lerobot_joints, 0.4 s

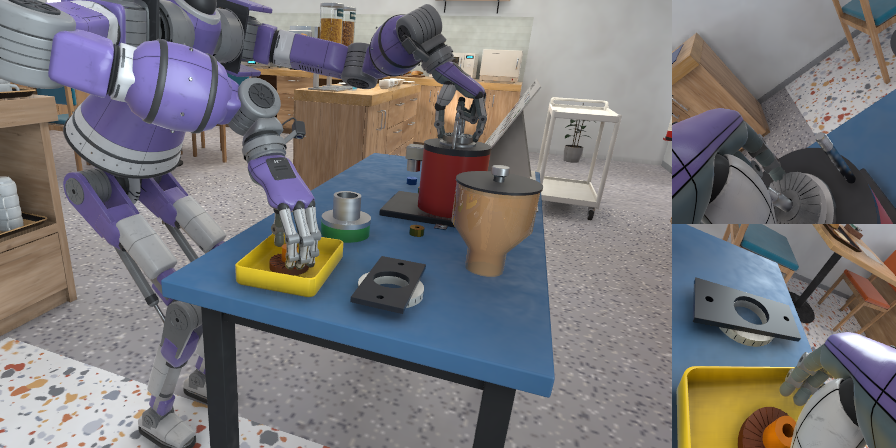R joints 116 66 -102 118 -140 75 -84, 520 -302 775, 0 0 -100, 85 -52 0, 70, tips 15 4 125, 21 89 126, 3 89 125, -12 89 122. L joints 110 25 -63 82 45 -85 51, 674 94 911, 0 -1 -100, -100 -6 0, 33, tips 15 -14 124, 15 -79 125, 6 -44 63, -10 -42 56. Torso joints 312. Base. Camera 844 -873 1057, -38 86 -34, 91 42 4
{"right_j1.pos": 116.1, "right_j2.pos": 65.9, "right_j3.pos": -102.0, "right_j4.pos": 117.7, "right_j5.pos": -140.5, "right_j6.pos": 75.2, "right_j7.pos": -84.3, "right_grip.pos": 73, "right_thumb_x.pos": 14.8, "right_thumb_y.pos": 3.9, "right_thumb_z.pos": 124.6, "right_index_x.pos": 20.9, "right_index_y.pos": 89.3, "right_index_z.pos": 125.6, "right_middle_x.pos": 3.5, "right_middle_y.pos": 89.2, "right_middle_z.pos": 125.4, "right_ring_x.pos": -12.3, "right_ring_y.pos": 89.4, "right_ring_z.pos": 121.6, "left_j1.pos": 110.3, "left_j2.pos": 25.3, "left_j3.pos": -63.0, "left_j4.pos": 82.1, "left_j5.pos": 44.9, "left_j6.pos": -85.2, "left_j7.pos": 51.4, "left_grip.pos": 34, "left_thumb_x.pos": 15.0, "left_thumb_y.pos": -13.8, "left_thumb_z.pos": 124.1, "left_index_x.pos": 15.2, "left_index_y.pos": -79.3, "left_index_z.pos": 125.2, "left_middle_x.pos": 6.2, "left_middle_y.pos": -44.0, "left_middle_z.pos": 63.2, "left_ring_x.pos": -9.9, "left_ring_y.pos": -42.1, "left_ring_z.pos": 56.1, "t1.pos": 312.4, "forward.pos": 0.0, "left.pos": 0.0, "turn_left.pos": 0.0}

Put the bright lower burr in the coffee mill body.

{"right_j1.pos": 116.1, "right_j2.pos": 66.1, "right_j3.pos": -102.0, "right_j4.pos": 118.0, "right_j5.pos": -140.6, "right_j6.pos": 75.2, "right_j7.pos": -84.3, "right_grip.pos": 64, "right_thumb_x.pos": 14.8, "right_thumb_y.pos": 10.4, "right_thumb_z.pos": 124.6, "right_index_x.pos": 20.9, "right_index_y.pos": 82.3, "right_index_z.pos": 125.6, "right_middle_x.pos": 4.5, "right_middle_y.pos": 81.2, "right_middle_z.pos": 125.4, "right_ring_x.pos": -12.3, "right_ring_y.pos": 81.3, "right_ring_z.pos": 121.6, "left_j1.pos": 109.9, "left_j2.pos": 25.3, "left_j3.pos": -63.1, "left_j4.pos": 82.0, "left_j5.pos": 44.7, "left_j6.pos": -84.8, "left_j7.pos": 51.5, "left_grip.pos": 19, "left_thumb_x.pos": 15.4, "left_thumb_y.pos": -20.3, "left_thumb_z.pos": 123.6, "left_index_x.pos": 15.7, "left_index_y.pos": -72.3, "left_index_z.pos": 124.7, "left_middle_x.pos": 6.2, "left_middle_y.pos": -45.0, "left_middle_z.pos": 63.1, "left_ring_x.pos": -9.9, "left_ring_y.pos": -43.2, "left_ring_z.pos": 56.1, "t1.pos": 312.4, "forward.pos": 0.0, "left.pos": -0.1, "turn_left.pos": 0.0}
